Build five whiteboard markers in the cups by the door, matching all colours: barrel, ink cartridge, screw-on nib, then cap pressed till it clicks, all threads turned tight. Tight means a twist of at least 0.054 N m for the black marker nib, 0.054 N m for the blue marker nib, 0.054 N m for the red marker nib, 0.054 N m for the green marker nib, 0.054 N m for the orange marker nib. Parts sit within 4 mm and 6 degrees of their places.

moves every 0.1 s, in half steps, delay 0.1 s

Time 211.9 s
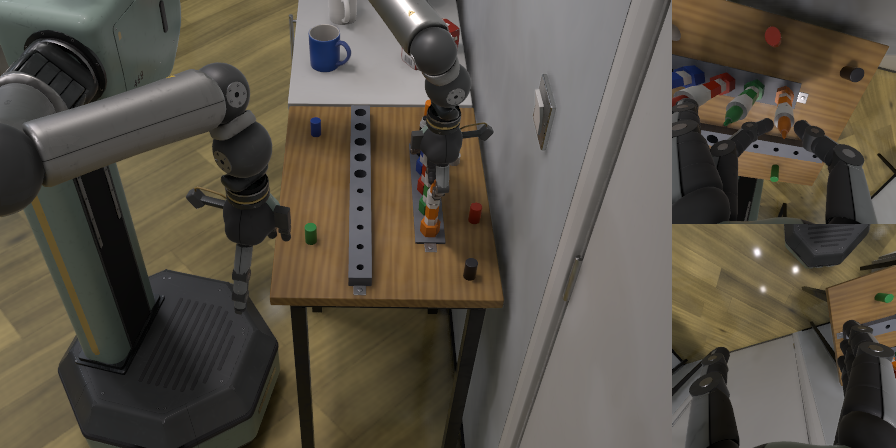C546 R470722441501600500525500597126t500425645i523574647m500574647r477574647e408637403 L546754518499600500534500406023t500521645i523403633m500480647r477401633e502659575

L497498503502386499500i500495496r500496497e501516497
L497498503502386499500e499502496
L498496501499384498500e499496496
L499498503499384498500r500499499e500502494
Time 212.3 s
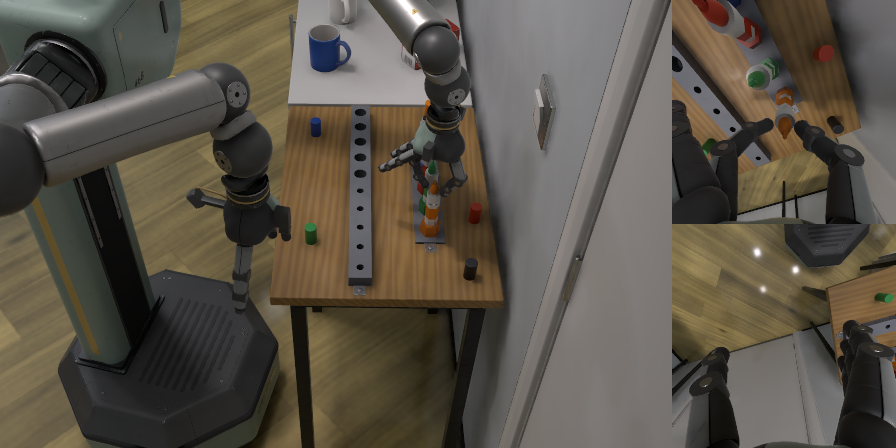C546 R470722441501600500525500597126t500425645i523574647m500574647r477574647e408637403 L546754518500600500593500464023t500521645i523397629m500480647r477399631e503660576

L497500503500384500500r500498498e500506494
L497500503500386500500e499504490
L499498503500384500500e498500494
L498496501500386500500e499504496
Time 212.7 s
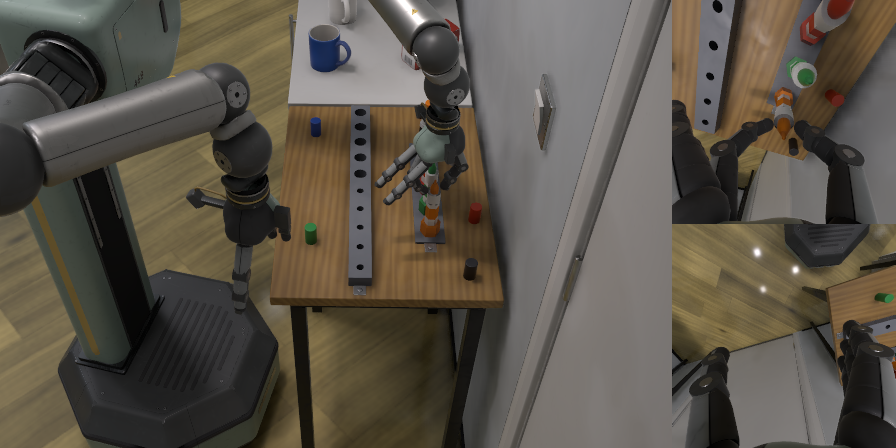C546 R470722441500600500525500597126t500425645i523574647m500574647r477574647e408637403 L546754518500600500588500548023t500521645i523397629m500480647r477399631e503660576

L497498503500386500500e499504492
L497500503500386500500e499504492
L499498503500386500500e499506492
L499498503500384500500e499506492
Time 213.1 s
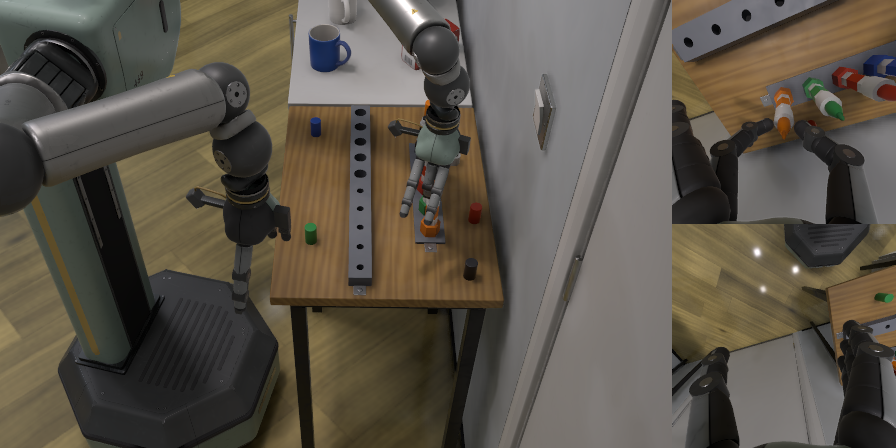C546 R470722441501600500525500597126t500425645i523574647m500574647r477574647e408637403 L545754518500600500521500598023t500521645i523397629m500480647r477399631e503661575

L499498503499384498500e499498496
L497498503499386498500e498494494
L497498503500384500500e498500494
L497498503500384500500e499506492
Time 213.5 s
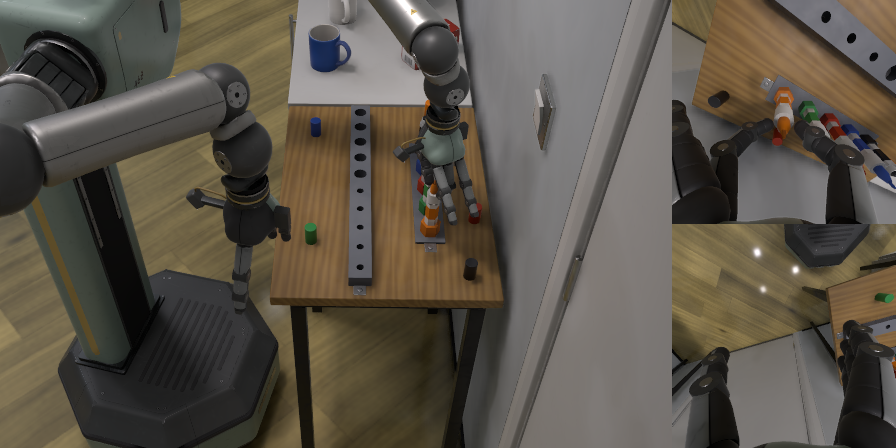C546 R470722441501600500525500597126t500425645i523574647m500574647r477574647e408637403 L546754518500600500439500579023t500521645i523397629m500480647r477399631e502660575

L499500503500384500500e500508494
L499498503500390500500e499506492
L499498503500432500500
L499498503500476500500
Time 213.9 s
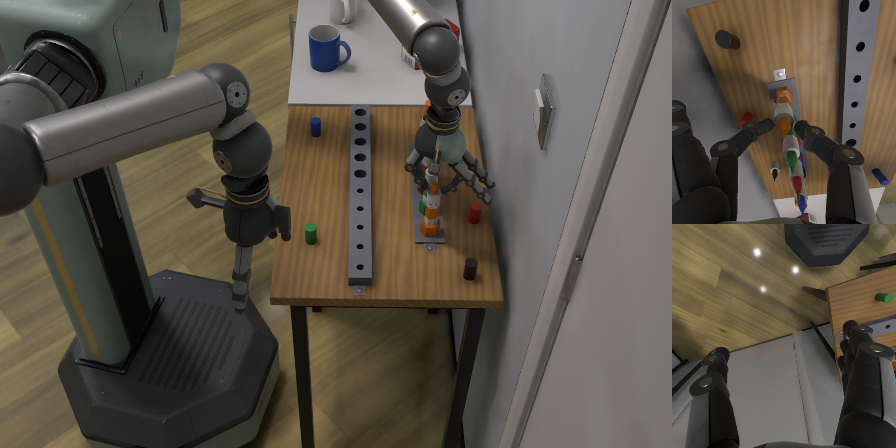C546 R470722441500600500525500597126t500425645i523574647m500574647r477574647e408637403 L546754518500600500402500521023t500521645i523397629m500480647r477399631e502661575

hold
hold
Lt500499500m500502500r500498498
L497498503499504498500t500495500m500505500
hold
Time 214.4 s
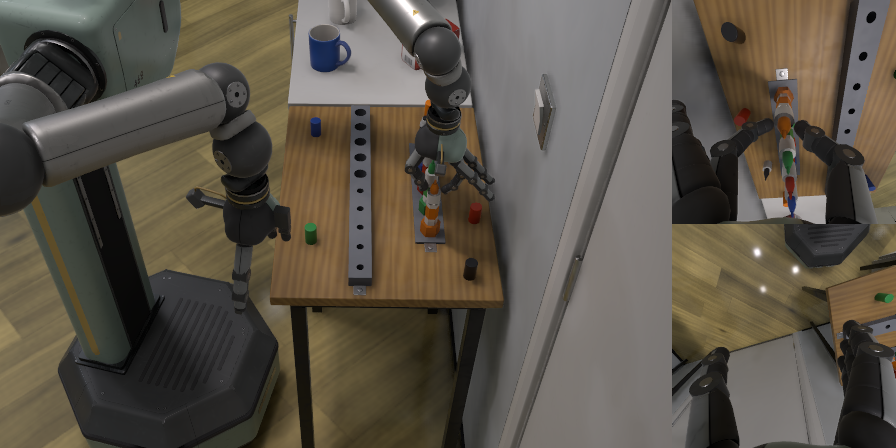C546 R470722441501600500525500597126t500425645i523574647m500574647r477574647e408637403 L546754518500600500402500518021t500520645i523397629m500482647r477400631e503661575

L499498503500512500500m500505500
L499498503500550500500t500496500m500505500
L498498501500590500500t500498500m500504499
L499498503500610500500t500494498i500504503m500510496r500500499e492472488
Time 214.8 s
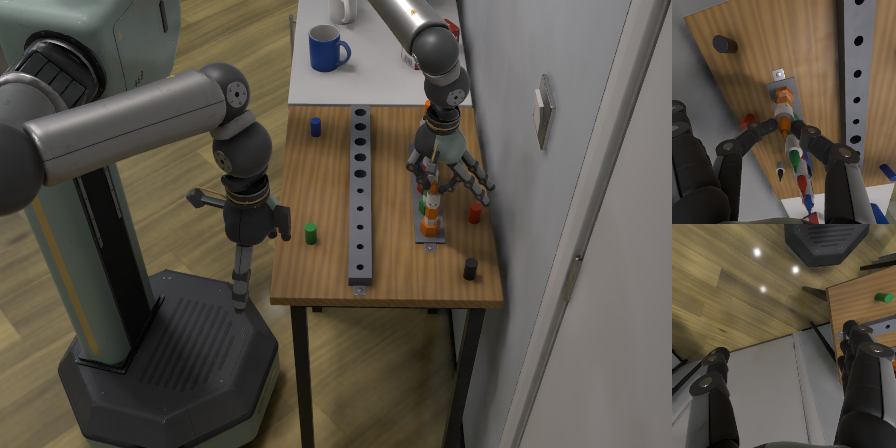C546 R470722441500600500525500597126t500425645i523574647m500574647r477574647e408637403 L546754518500600501414500552013t500517645i523397629m500486647r477400631e502659575

L497500503498616501500t500490496i500506505m500516493r500503503
L497498503498614501500t500489495i500506505m500517492r500506505
L497498503500614500500t500488495i500506505m500518492r500506505
L497498505500612500500i500506505r500506505
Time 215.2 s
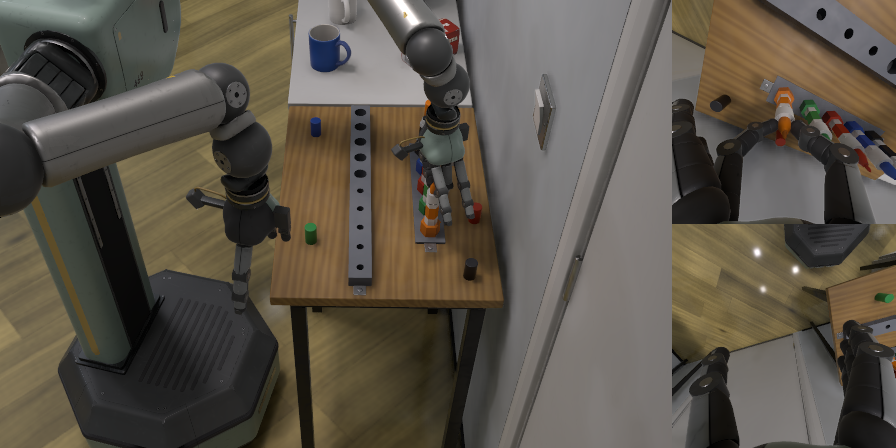C546 R470722441500600500525500597126t500425645i523574647m500574647r477574647e408637403 L546754518501600500483500599011t500516644i523403634m500486647r477405636e501653573

L499498504501616502500i500507505r500505504e496496487
L499498504500614500500i500507504e499504492
L499500503500614500500i500507504r500502501
L499500504500614500500i500507504e497500490
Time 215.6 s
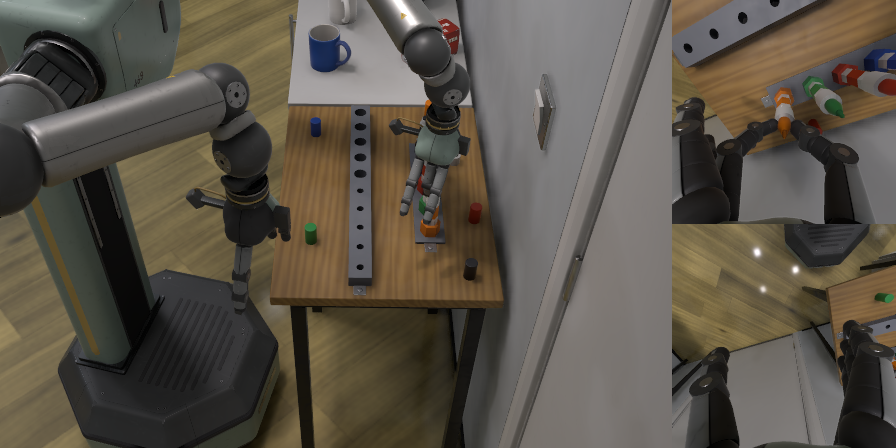C546 R470722441500600500525500597126t500425645i523574647m500574647r477574647e408637403 L546754518500600499564501577011t500515644i523412640m500486647r477410640e500651572

L497498503500614500500i500507504r500501501e500506494
L499498503500614500500i500507504r500504502e501508496
L499498503499614498500e502508493
L499500503499612498500i500504502r500502501
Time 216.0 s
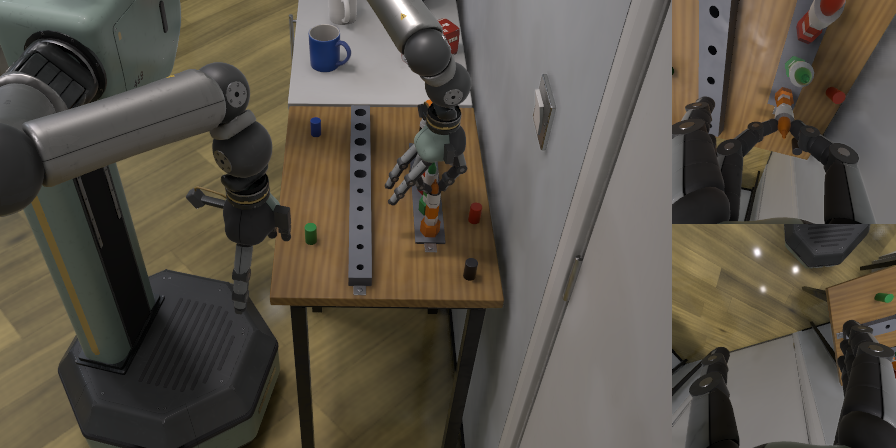C546 R470722441501600500525500597126t500425645i523574647m500574647r477574647e408637403 L546754518500600500600500502010t500515644i523419644m500487646r477414642e500651573

L499500503500612500500i500503501r500503502e497500490
L498498501500614500500r500504502e500508494
L498498501500614500500e501508496
L499498503500614500500r500501500e499504498
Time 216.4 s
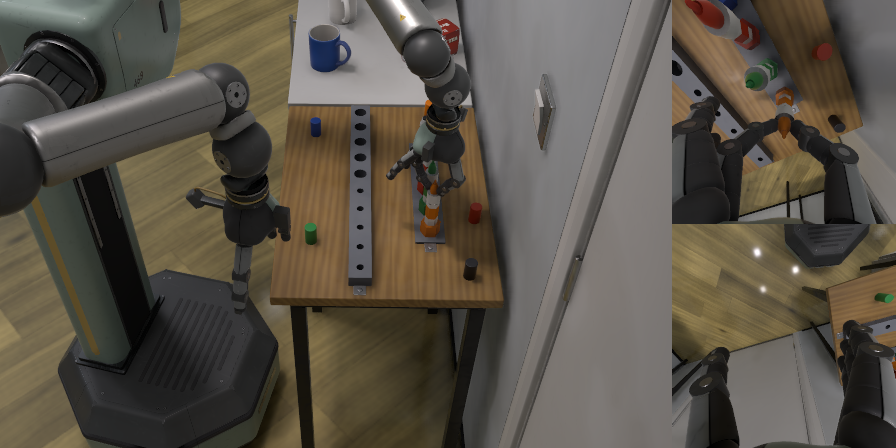C546 R470722441501600500525500597126t500425645i523574647m500574647r477574647e408637403 L546754518500600500567500426010t500515644i523422645m500487646r477418644e500651572

L497498503498614501500r500502500e501504496
L499498503498612501500e501506496
L499498503500614500500r500504502e501508496
L497498503500616500500e501508496
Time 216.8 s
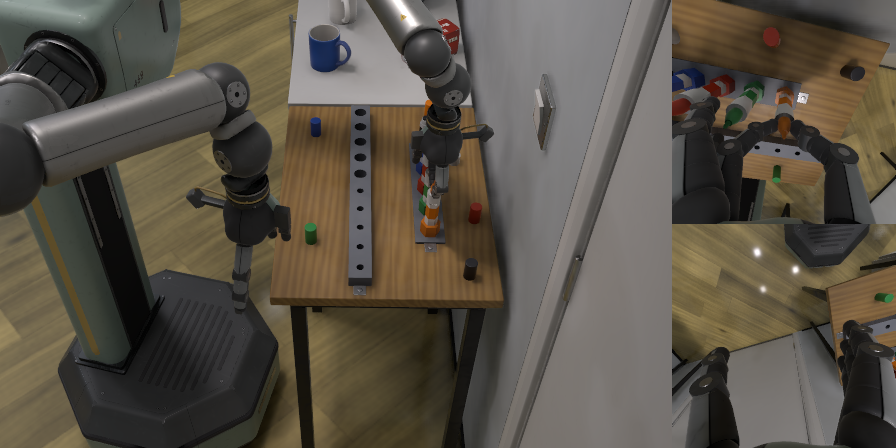C546 R470722441500600500525500597126t500425645i523574647m500574647r477574647e408637403 L546755518500600500488500401010t500515644i523422645m500487646r477420644e500651572

L499498503498614501500
L499498503498614501500e494488489
L497498503500606500500
L497498503500566500500
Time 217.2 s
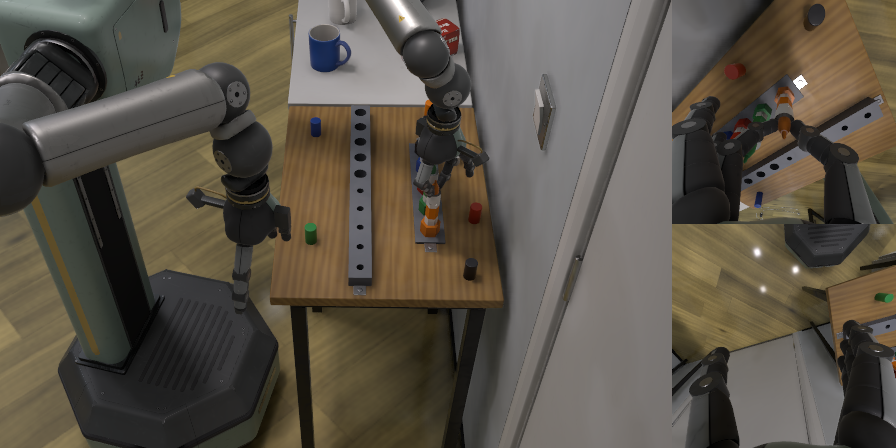C546 R470722441501600500525500597126t500425645i523574647m500574647r477574647e408636403 L546755518500600500419500442010t500515644i523422645m500487646r477422645e499649570

hold
L499498503498504501500
hold
hold
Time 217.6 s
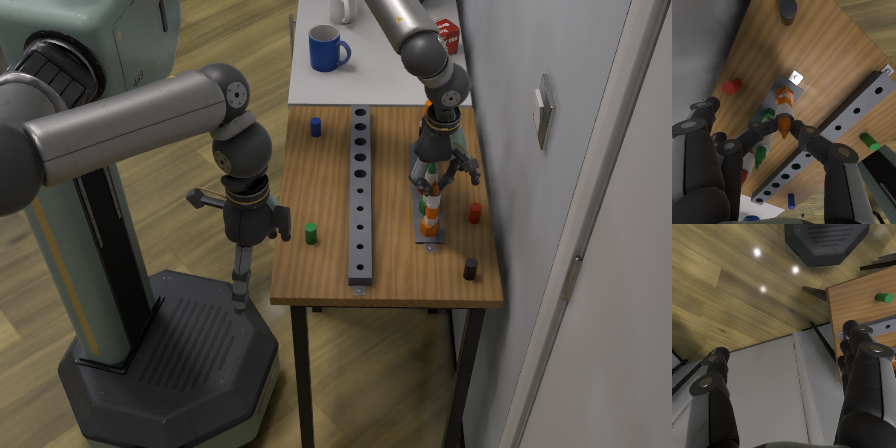C546 R470722441500600500525500597126t500425645i523574647m500574647r477574647e408637403 L546755518500600500413500451010t500515644i523422645m500487646r477422645e498648570

L497498503500500500500t500492497m500513495
L497498503500502500500t500497499m500505498
L499498503500504500500t500501500m500499500
L499498503500504500500
L499498503500504500500t500501500m500499500
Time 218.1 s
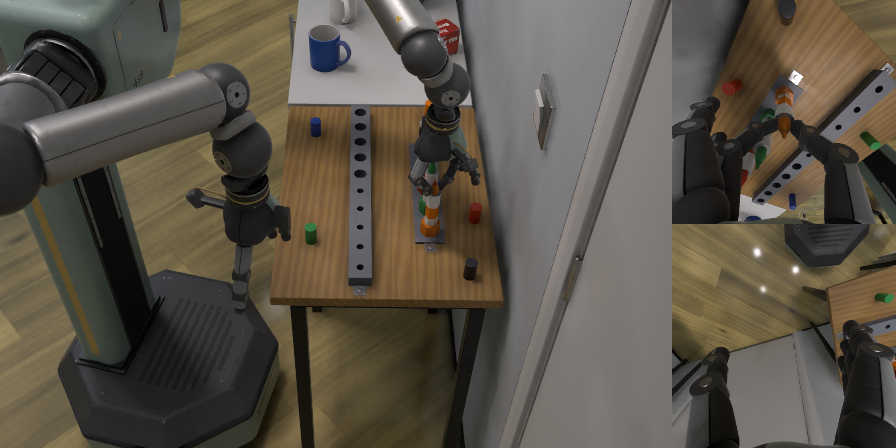C546 R470722441500600500525500597126t500425645i523574647m500574647r477574647e408637403 L546755518500600500412500453013t500516645i523422645m500486647r477422645e498648570

L499498503500496500500t500501500
L499498503500454500500t500503500m500497500
L498498501500410500500t500505500m500496500e512536511
L496500501500392500500t500504500m500497500
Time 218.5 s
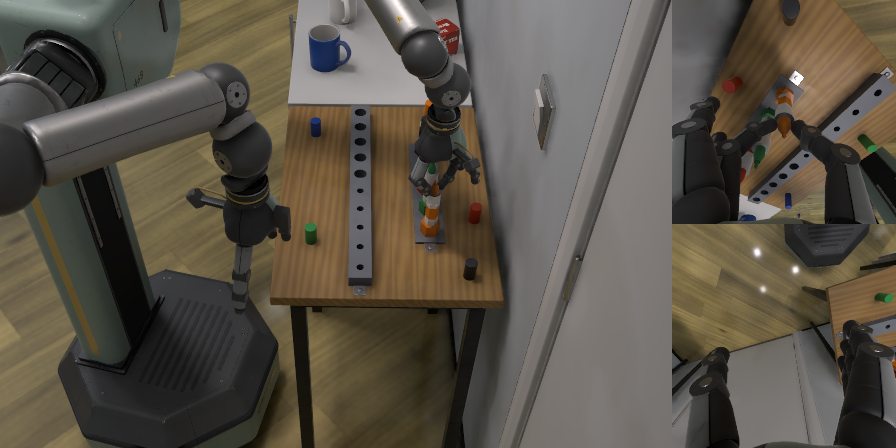C546 R470722441501600500525500597126t500425645i523574647m500574647r477574647e408637403 L546754518500600500425500434017t500518645i523422645m500484647r477422645e500651572

L497500505500388500500t500502500i500488494m500497500r500488493
L499498503500386500500t500501500i500483491r500485491
L499498503500386500500i500482489r500484490
L496498501502388499500i500488491r500485490
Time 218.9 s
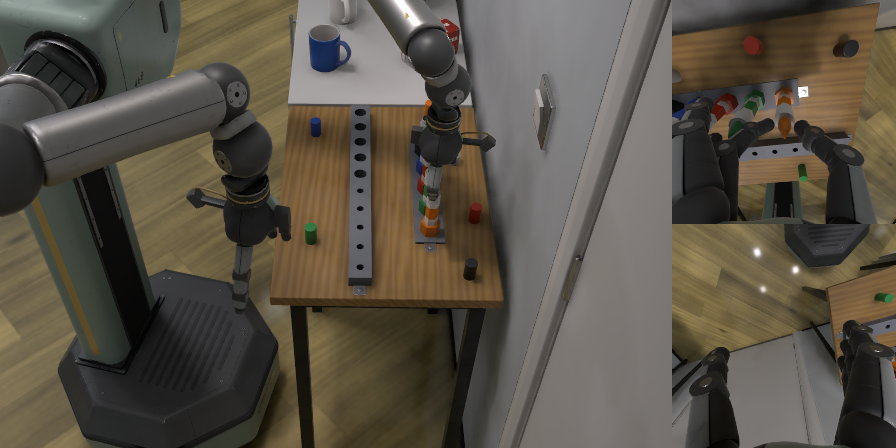C546 R470722441501600500525500597126t500425645i523574647m500574647r477574647e408637403 L546755518499600500499500400023t500521645i523410639m500481647r477412640e502657575

L496498501502386499500r500489492
L497500503500388500500i500496497r500492494e502512499
L499500504500386500500e499500498
L499496503501386497500r500498498e499500496
